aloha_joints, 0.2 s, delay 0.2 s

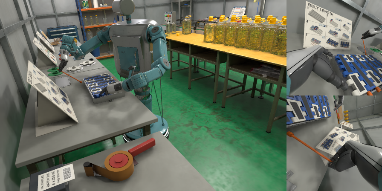R joints 61 40 -35 110 48 -77 -27, 600 -220 999, 50 -29 -81, 50 86 1, 0, tips 16 36 124, 16 53 126, 7 45 66. L joints 60 31 -22 52 101 -86 -11, 582 220 926, -43 -73 -53, -86 50 0, 72, tips 15 12 123, 15 -106 124, 6 -44 74. Torso joints 256. Base. Camera 1283 975 1365, -72 -54 -43, -57 82 -8
[1.048, 0.541, -0.385, 0.904, 1.758, -1.505, -0.187, 0.75, 0.015, 0.012, 0.123, 0.015, -0.106, 0.124, 0.006, -0.044, 0.074, 1.071, 0.706, -0.613, 1.922, 0.839, -1.352, -0.466, 0.00, 0.016, 0.036, 0.124, 0.016, 0.053, 0.126, 0.007, 0.045, 0.066, 0.256, 0.000, 0.000, 0.000]

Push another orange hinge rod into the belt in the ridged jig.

[1.048, 0.541, -0.385, 0.903, 1.758, -1.505, -0.187, 0.75, 0.016, 0.012, 0.123, 0.015, -0.106, 0.124, 0.006, -0.043, 0.075, 1.054, 0.704, -0.619, 1.969, 0.827, -1.380, -0.422, 0.00, 0.017, 0.043, 0.122, 0.017, 0.047, 0.124, 0.007, 0.045, 0.066, 0.256, 0.000, 0.000, 0.000]
